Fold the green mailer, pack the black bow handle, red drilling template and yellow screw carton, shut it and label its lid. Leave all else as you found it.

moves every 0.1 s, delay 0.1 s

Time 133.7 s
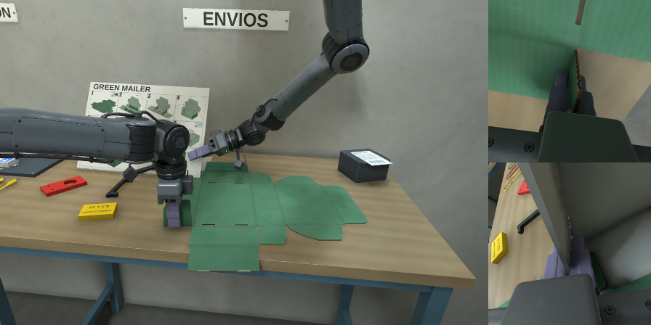C522 R461590483408539494515549586008e566503454 L463603407500600503502503400007e402524343

hold
hold
hold
hold
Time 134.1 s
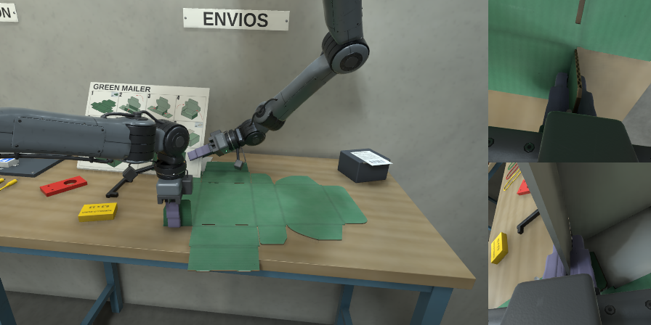C522 R461590483408539494515549586008e566503454 L463603407501600503502503400007e402524343

hold
hold
hold
hold
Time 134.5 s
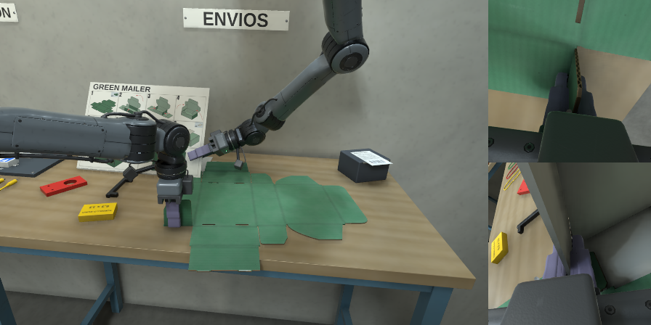C522 R461590483408539493515549586008e565503454 L463603407500600503502503400007e402524344

hold
hold
hold
hold
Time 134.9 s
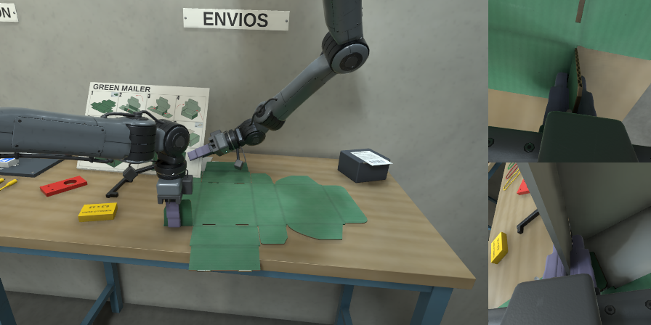C522 R461590483408539493515549586008e566503454 L463603407501600503502503400007e402524343

hold
hold
hold
hold
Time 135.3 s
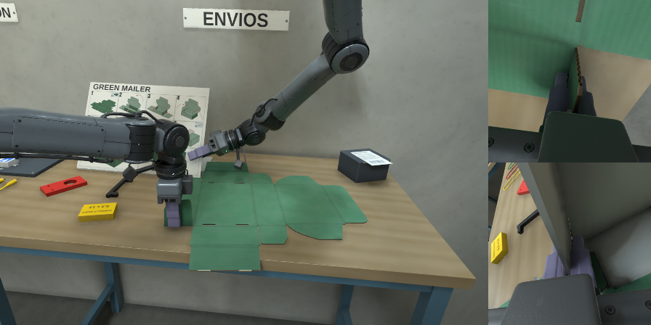C522 R461590483408539494515549586008e566503454 L463603407500600503503503400008e402524343

hold
hold
hold
hold
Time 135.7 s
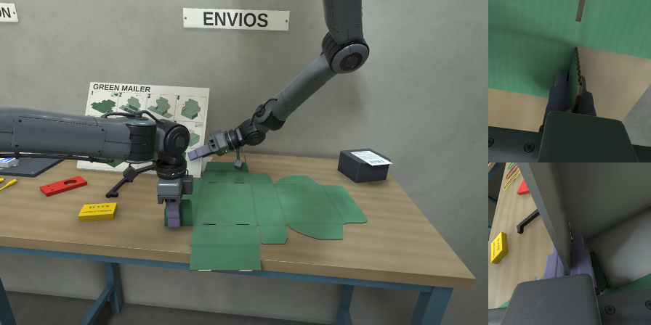C522 R461590483408539493515549586008e566503454 L463603407501600503503503400007e402524344

R502500511
hold
hold
hold
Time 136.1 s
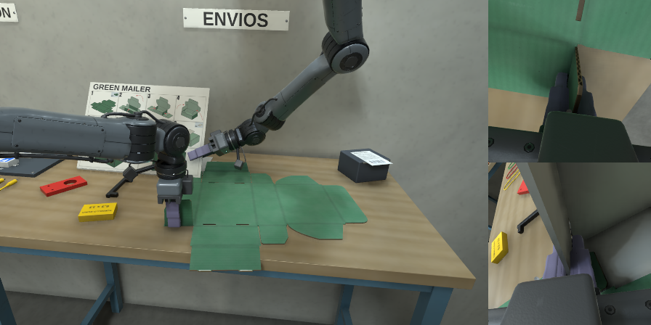C522 R461590483408539493515549586008e566503454 L463603407500600503503503400008e402524344

hold
hold
hold
hold
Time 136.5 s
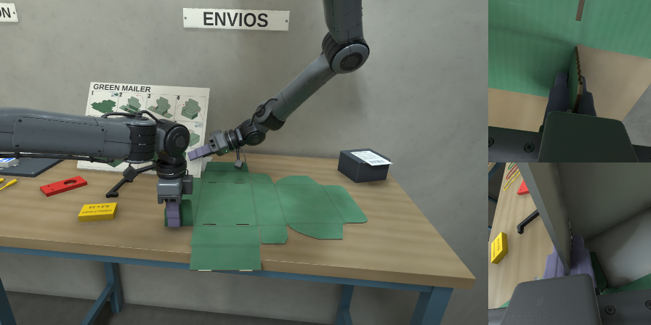C522 R461590483408539494515549586008e566503454 L463603407500600503503503400007e402524344

hold
hold
hold
hold
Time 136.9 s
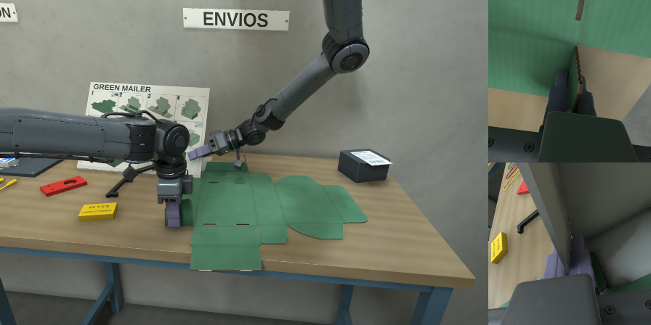C522 R461590483408539493515549586008e566503454 L463603407500600503503503400007e402524343

hold
L501503490497503500500
hold
hold
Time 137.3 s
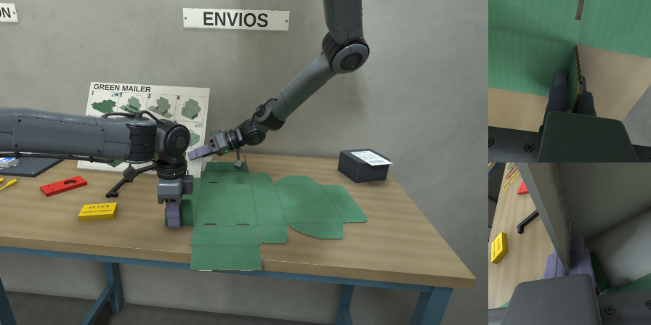C522 R461590483408539493515549586008e566503454 L463603407499600503502503400007e401524344

hold
R502501511 L501500490495503500500
R502502511 L501497489494503500500
L501495489493502500500
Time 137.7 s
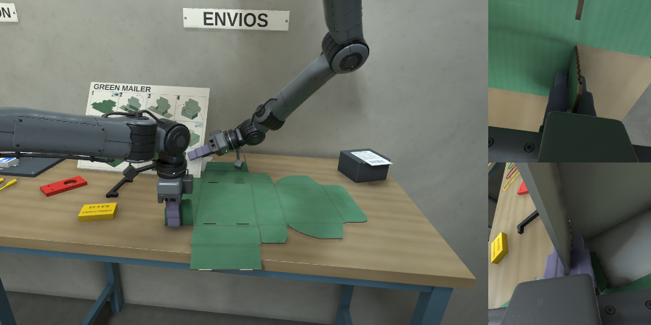C522 R461590483408539493515549586008e566503454 L463602407499600502502502400008e402524344

R502503511 L501495489
R503504510 L501495489494503499500
R503505510 L501494489493503499500
R503506510 L502494489493502499500
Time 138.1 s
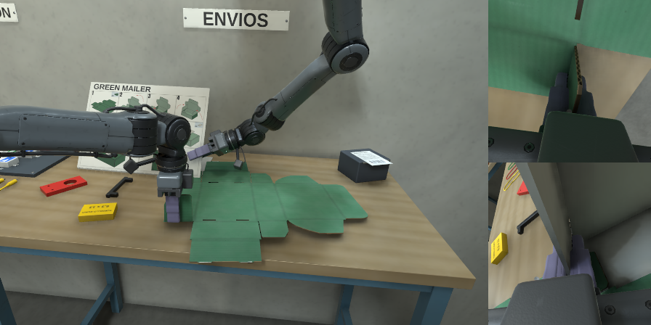C522 R461590483408539494515549586008e565503454 L463600407499600498502498400007e404524343

R503507510 L502495489493502499500
R503508510 L502495489493502498500
L502494489493502498500
R503509509 L502493489493502498500
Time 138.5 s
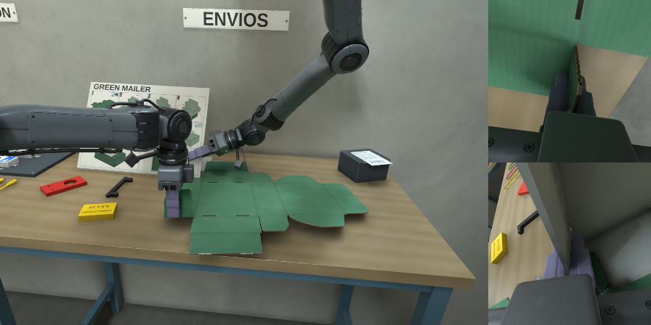C522 R461590483408539493514549586008e565503454 L463597408498600494502494400007e407524342

R503510509 L502494489493502498500
hold
R503510510 L501499488
hold
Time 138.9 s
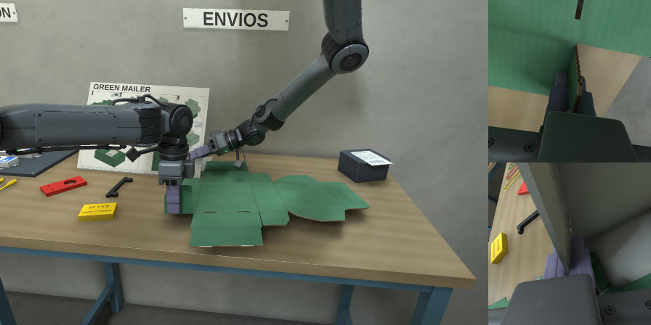C522 R461590483408539493514549586008e565503454 L463595408498600491502491400007e409525342

L501500488495502497500
R503511510
hold
R503511511
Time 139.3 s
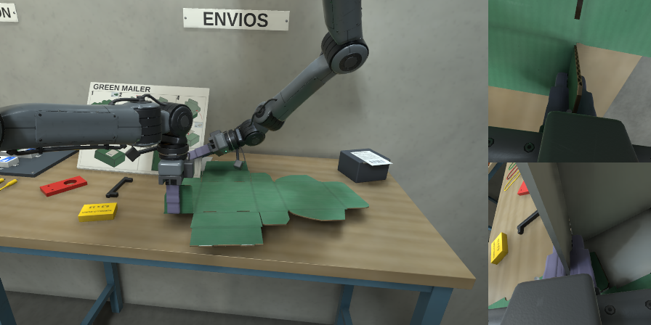C522 R461590483408538493514549586008e565503454 L463595408498600491502491400007e410525342

hold
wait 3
R503511512
hold
hold
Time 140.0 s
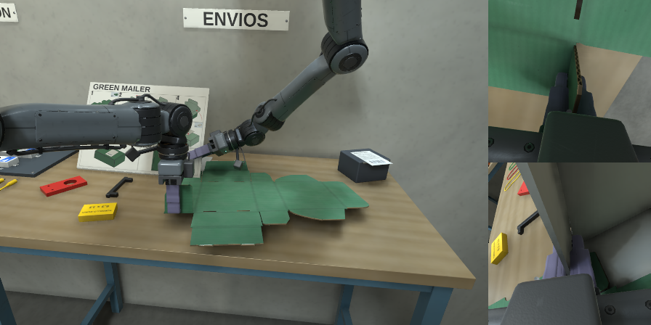C522 R461590483408538493514549586008e565503454 L463595408499600491502491400007e410525342

hold
R504512513
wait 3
R504512513
hold
hold
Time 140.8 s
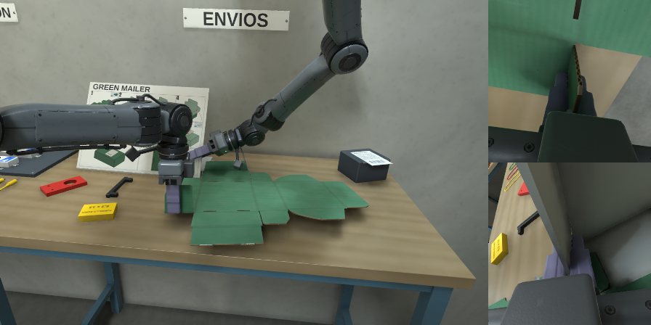C522 R461590483408538493514549586008e565504454 L463595408499600491503491400008e410525342

R503509510 L501500490
R502507507 L501500492
R501504504 L501500494
R500502501 L501500495
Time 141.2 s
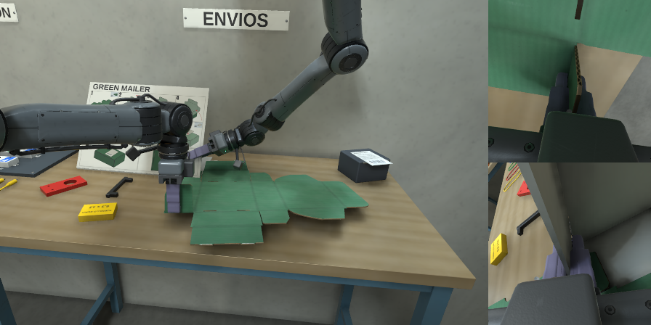C522 R461590483408538494515549586008e565504454 L463595409499599490502490401007e411525342

R500502501 L502500496
R500502502
hold
hold
R501502507 L500500501499503498500
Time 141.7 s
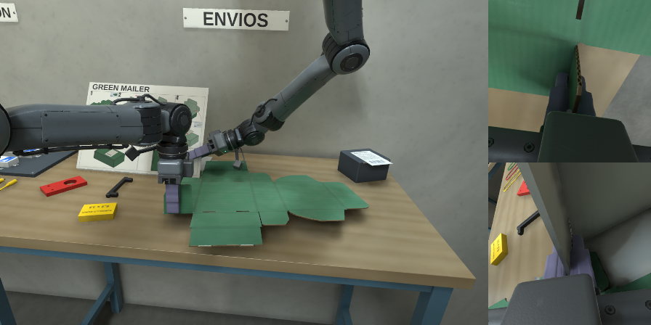C522 R461590482408539494515549586008e566503454 L463595408499599487502487401007e413525342

R501502510 L496500504499505498500
R502502513 L495499506499505498500
R502503513 L495500506499505498500
R503503514 L495500505499505498500
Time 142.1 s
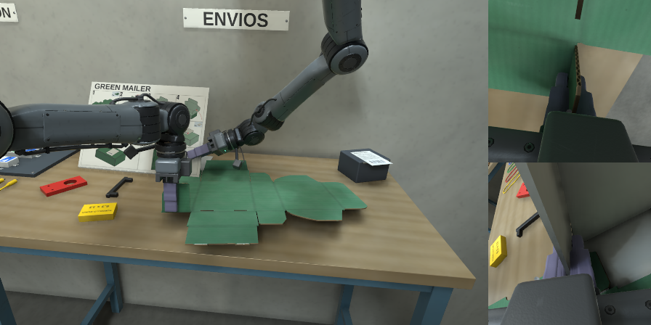C522 R460590484408538495516549586007e565504454 L461595410499599487499487401007e413525342

R504503514 L494500505499506498500
R505503514 L494500505499506498500
R505503514 L494500504499506499500
R505503514 L494501504498506499500
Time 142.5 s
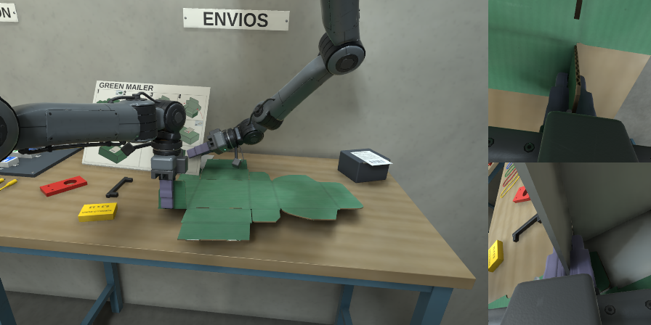C522 R460590488408538496517549586007e563504455 L458594414498599488495488401007e414525343

R505502514 L494501502498505498500
L497500499498504498500
hold
hold
